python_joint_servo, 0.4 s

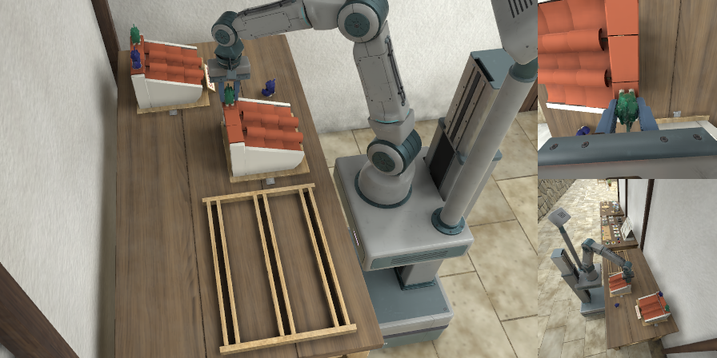R joints 46 18 15 100 -2 61 56, 466 -267 165, 5 1 -100, 100 5 5, 29. Torso joints 409. Base. Camera 545 830 1169, -11 -61 -79, -99 17 1
arm.servo_j([0.811, 0.307, 0.259, 1.738, -0.043, 1.068, 0.977])
arm.gripper.move(0.029)
torso.move(0.409)
base.move(0.000, 0.000, 0.000)

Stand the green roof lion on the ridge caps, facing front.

arm.gripper.move(0.045)
